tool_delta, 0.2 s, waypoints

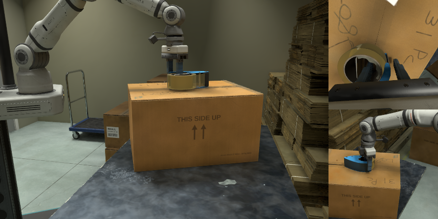R 38 138 1019, 1 100 0, -52 1 85, 50. Camera 413, 0 25 97, 100 1 0

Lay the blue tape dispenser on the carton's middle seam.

R500500494
